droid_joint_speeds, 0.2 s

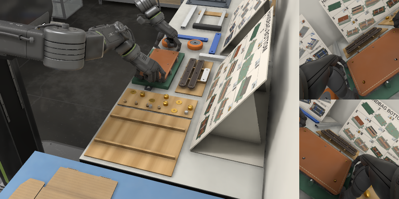R joints 89 4 -110 99 45 -71 112, 480 108 20, 1 14 -99, 100 1 1, 39, tips 13 4 96, 13 74 97, 5 37 63, -8 34 55, -18 33 50. L joints 97 79 -121 118 49 -39 64, 480 317 20, 2 -14 -99, -100 -2 -1, 40, tips 13 -4 96, 13 -75 97, 6 -37 63, -8 -34 55, -18 -33 50. Torso joints 647. Base. Camera 794 -787 663, -27 75 -61, 95 32 -2

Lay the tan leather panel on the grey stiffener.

[0.00, 0.03, 0.00, 0.03, -0.01, 0.00, 0.00, 0.51, 0.005, -0.003, -0.005, 0.000, 0.000, 0.000, 0.000, 0.000, 0.000, 0.000, 0.000, 0.000, 0.000, 0.000, 0.000, 0.00, 0.03, 0.00, -0.02, 0.03, 0.03, -0.05, 0.51, 0.000, 0.000, 0.000, 0.000, 0.000, 0.000, 0.000, 0.000, 0.000, 0.000, 0.000, 0.000, 0.000, 0.000, 0.000, 0.000, 0.000, 0.000, 0.00]
